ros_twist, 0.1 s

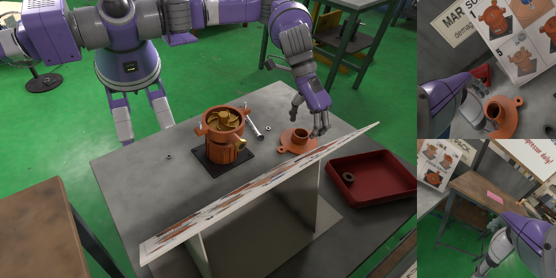R 420 -434 217, 0 0 -100, 100 0 0, 96, tips 15 -12 123, 21 106 124, 4 106 125, -13 107 122. L 567 393 72, 0 0 -100, -98 -20 0, 61, tips 15 -9 125, 23 -85 125, 7 -85 126, -10 -40 66. Base. Camera 959 -34 550, -66 24 -71, 36 93 -2

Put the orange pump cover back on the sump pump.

right_twist: {linear: {x: 0.000, y: 0.000, z: 0.000}, angular: {x: 0.00, y: 0.00, z: 0.00}}
right_gripper: {position: 0.096}
right_thumb: {thumb_x: 0.000, thumb_y: 0.000, thumb_z: 0.000}
right_index: {index_x: 0.000, index_y: 0.000, index_z: 0.000}
right_middle: {middle_x: 0.000, middle_y: 0.000, middle_z: 0.000}
right_ring: {ring_x: 0.000, ring_y: 0.000, ring_z: 0.000}
left_twist: {linear: {x: -0.001, y: -0.002, z: -0.060}, angular: {x: 0.00, y: 0.01, z: -0.06}}
left_gripper: {position: 0.061}
left_thumb: {thumb_x: 0.000, thumb_y: 0.000, thumb_z: 0.000}
left_index: {index_x: 0.000, index_y: 0.000, index_z: 0.000}
left_middle: {middle_x: 0.000, middle_y: 0.000, middle_z: 0.000}
left_ring: {ring_x: 0.000, ring_y: 0.000, ring_z: 0.000}
cmd_vel: {linear: {x: 0.000, y: 0.000}, angular: {z: 0.00}}
